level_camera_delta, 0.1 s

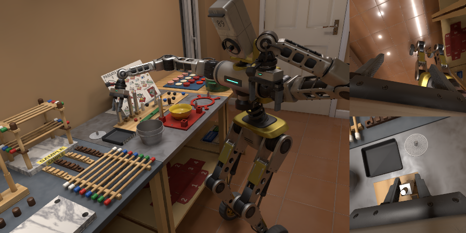R -404 593 1432, -26 88 -41, -84 0 55, 35. L 278 383 867, 0 100 0, -46 0 89, 110. Base. Camera 709, -4 43 90, 100 10 0

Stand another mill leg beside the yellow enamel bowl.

R500499500500500500465 L500500500 B500500500
